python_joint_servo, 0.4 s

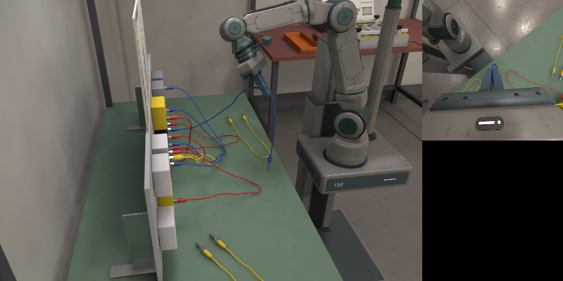R joints 130 12 46 90 12 107 -138, 117 -345 329, 28 45 -85, 84 -54 -1, 3. Torso joints 415. Base. Camera 1192 -649 821, -85 10 -52, 13 99 -2
arm.servo_j([2.264, 0.204, 0.809, 1.578, 0.208, 1.861, -2.411])
arm.gripper.move(0.003)
torso.move(0.415)
base.move(0.000, 0.000, 0.000)

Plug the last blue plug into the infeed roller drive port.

arm.servo_j([2.244, 0.163, 0.772, 1.645, 0.333, 1.729, -2.203])
arm.gripper.move(0.000)
